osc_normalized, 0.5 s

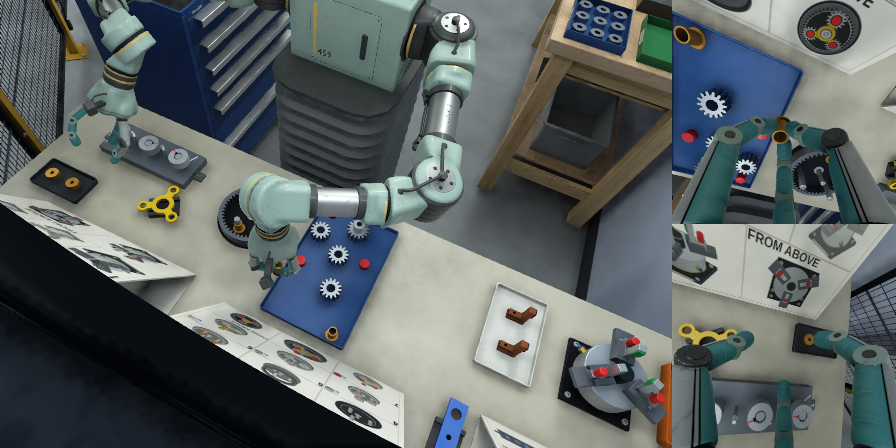R 523 -368 161, 56 -18 -81, -27 -96 3, 77, tips 0 -46 146, 40 23 146, -40 23 147. L 568 90 96, 0 0 -100, 80 -61 1, 13, tips 0 11 146, 15 -8 146, -14 -8 146. Base. Camera 886 322 896, -50 -18 -85, -44 89 7

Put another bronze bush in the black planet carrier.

[-0.002, -0.002, 0.000, 0.000, 0.000, 0.000, -0.08, 0.000, 0.000, 0.000, 0.000, 0.000, 0.000, 0.000, 0.000, 0.000, -0.492, -0.381, -0.002, 0.000, 0.000, 0.000, 1.00, 0.000, 0.000, 0.000, 0.000, 0.000, 0.000, 0.000, 0.000, 0.000, 0.000, 0.000, 0.000]
